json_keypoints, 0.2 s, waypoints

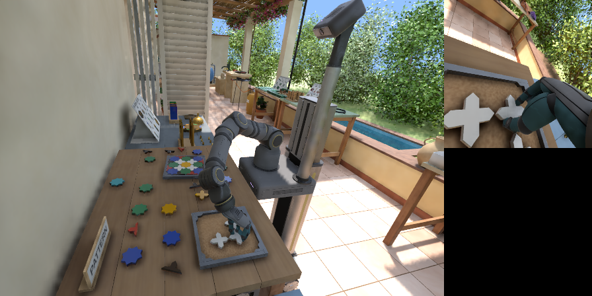R 350 419 27, 0 -1 -100, -71 71 -1, 15, tips 13 19 105, 12 56 106, 6 38 53. Base. Camera 547 849 561, -24 -87 -43, -97 24 7
{"arm": {"points": [349.6, 419.8, 147.1, 362.5, 406.7, 27.3, 337.7, 431.4, 27.0], "thumb": [12.6, 19.3, 104.7], "index": [12.4, 55.8, 106.0], "middle": [5.7, 37.8, 53.0]}, "base": [0.0, 0.0, 0.000]}

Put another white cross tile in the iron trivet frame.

{"arm": {"points": [349.6, 419.9, 144.2, 357.2, 412.2, 24.3, 343.0, 426.3, 24.2], "thumb": [13.0, 29.6, 102.9], "index": [13.8, 45.9, 103.6], "middle": [5.7, 37.8, 52.9]}, "base": [0.0, -0.1, -0.001]}
